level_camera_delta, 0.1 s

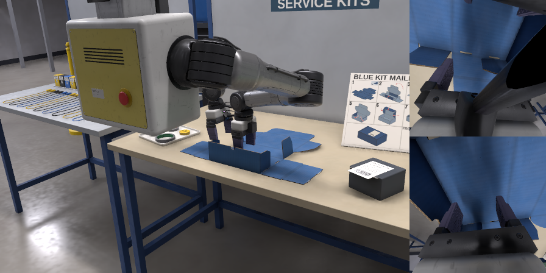R 113 554 1445, 0 100 0, 65 0 76, 68. L 30 531 1528, 10 99 -10, -65 -1 -76, 90. Base. Camera 1416, -2 33 94, 100 7 0

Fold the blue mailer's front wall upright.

R486464483500500500475 L498505498501500499499 B500500500
